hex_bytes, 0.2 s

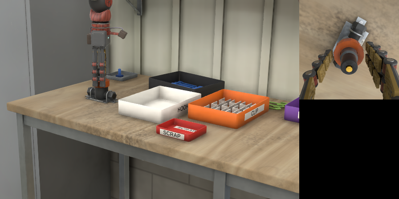R -171 428 1751, -1 100 -1, -12 -1 -99, 67. Camera 505, 0 28 96, 100 -1 0

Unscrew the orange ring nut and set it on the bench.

80180080080A7FFD4C7E8
